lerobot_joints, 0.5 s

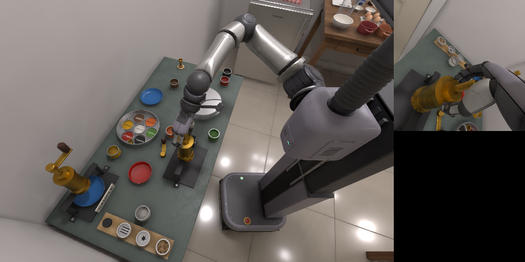R joints 116 45 70 112 102 46 -173, 471 -8 1075, 0 0 -100, 54 84 0, 49, tips 12 8 104, 20 69 105, 5 70 105, -8 34 55. Torso joints 825. Base. Camera 445 327 1652, -2 -54 -84, -100 0 3
{"j1.pos": 115.6, "j2.pos": 45.3, "j3.pos": 70.1, "j4.pos": 111.8, "j5.pos": 101.8, "j6.pos": 45.8, "j7.pos": -172.9, "grip.pos": 60, "thumb_x.pos": 12.5, "thumb_y.pos": 8.5, "thumb_z.pos": 104.4, "index_x.pos": 19.8, "index_y.pos": 69.4, "index_z.pos": 105.3, "middle_x.pos": 5.4, "middle_y.pos": 70.0, "middle_z.pos": 105.4, "ring_x.pos": -8.2, "ring_y.pos": 34.0, "ring_z.pos": 55.0, "t1.pos": 825.4, "forward.pos": 0.0, "left.pos": 0.0, "turn_left.pos": 0.0}

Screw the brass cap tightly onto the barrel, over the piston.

{"j1.pos": 115.5, "j2.pos": 45.4, "j3.pos": 70.1, "j4.pos": 111.9, "j5.pos": 101.6, "j6.pos": 45.7, "j7.pos": -172.8, "grip.pos": 48, "thumb_x.pos": 12.5, "thumb_y.pos": 14.5, "thumb_z.pos": 104.4, "index_x.pos": 19.8, "index_y.pos": 64.4, "index_z.pos": 105.3, "middle_x.pos": 5.4, "middle_y.pos": 64.9, "middle_z.pos": 105.4, "ring_x.pos": -8.2, "ring_y.pos": 34.0, "ring_z.pos": 55.1, "t1.pos": 825.4, "forward.pos": 0.0, "left.pos": 0.1, "turn_left.pos": 0.0}
